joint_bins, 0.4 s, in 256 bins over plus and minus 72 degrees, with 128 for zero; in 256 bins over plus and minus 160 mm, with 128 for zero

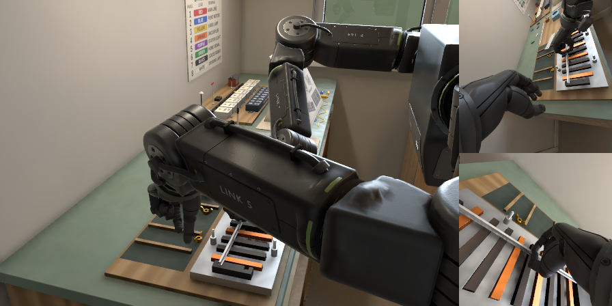R joints 97 -1 -122 107 52 -77 128, 435 62 39, 0 0 -100, 99 -12 0, 0, tips 14 33 90, 16 43 92, 5 38 53, -9 36 47, -18 36 43. L joints 84 82 -84 113 106 -57 -29, 453 302 172, 0 0 -100, -58 82 1, 16, tips 13 -25 105, 20 -53 105, 5 -53 105, -9 -34 55, -18 -33 50. Torso joints 746. Base. Camera 248 750 514, 27 -87 -41, -96 -30 0

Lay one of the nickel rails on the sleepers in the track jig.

128 127 128 126 129 128 127 0 128 128 128 128 128 128 128 128 128 128 128 128 128 128 128 128 128 128 128 128 128 128 49 128 128 128 128 128 128 128 128 128 128 128 128 128 128 128 128 128 128 128
